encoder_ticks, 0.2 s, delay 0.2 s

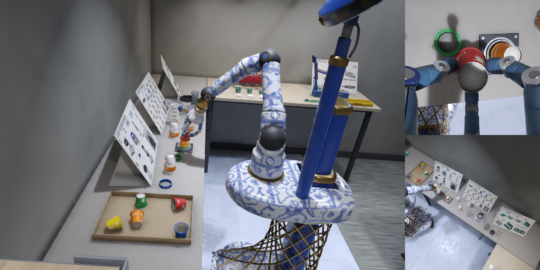R joints 92 33 58 121 131 -24 -60, 427 -300 146, 38 -13 -92, -51 -86 -9, 38, tips 0 -28 147, 23 13 146, -23 12 147. Torso joints 545. Base. Camera 359 1110 877, -1 -89 -46, -100 -3 7
3096,2427,2709,3426,3542,1772,1363,38,0,-28,147,23,13,146,-23,12,147,545,0,0,2048

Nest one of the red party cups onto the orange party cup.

3084,2445,2675,3393,3532,1732,1365,23,0,-25,145,20,11,146,-21,10,146,545,0,0,2048
